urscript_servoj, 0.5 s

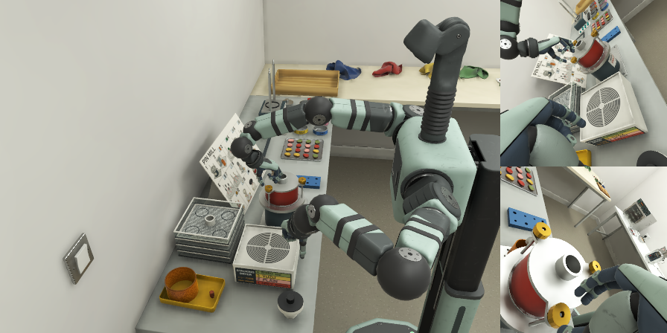R joints 107 -10 -10 45 -55 -98 -155, 527 -164 240, -1 -1 -100, -82 -58 1, 36, tips 12 15 104, 20 64 105, 5 64 105, -9 34 55. L joints 132 72 56 132 48 -13 -85, 389 198 293, 0 0 -100, -49 87 0, 41, tips 13 -2 104, 12 -76 106, 5 -37 63, -8 -34 56. Torso joints 817. Base. Camera 303 1048 1118, 19 -81 -55, -98 -20 -5
servoj([1.8629, -0.1816, -0.1732, 0.7846, -0.9645, -1.7035, -2.7011]) # right
rq_move(142) # right
set_thumb([0.012, 0.015, 0.104]) # right
set_index([0.020, 0.064, 0.105]) # right
set_middle([0.005, 0.064, 0.105]) # right
set_ring([-0.009, 0.034, 0.055]) # right
servoj([2.3040, 1.2544, 0.9701, 2.3047, 0.8427, -0.2195, -1.4880]) # left
rq_move(125) # left
set_thumb([0.013, -0.002, 0.104]) # left
set_index([0.012, -0.076, 0.106]) # left
set_middle([0.005, -0.037, 0.063]) # left
set_ring([-0.008, -0.034, 0.056]) # left
set_torso([0.817])
set_base([0.000, 0.000, 0.0000])

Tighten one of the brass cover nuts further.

servoj([1.8033, -0.1749, -0.1866, 0.7261, -0.9426, -1.6991, -2.7226]) # right
set_middle([0.005, 0.063, 0.105]) # right
set_index([0.013, -0.075, 0.106]) # left
set_ring([-0.008, -0.034, 0.055]) # left
set_base([0.000, 0.000, 0.0001])
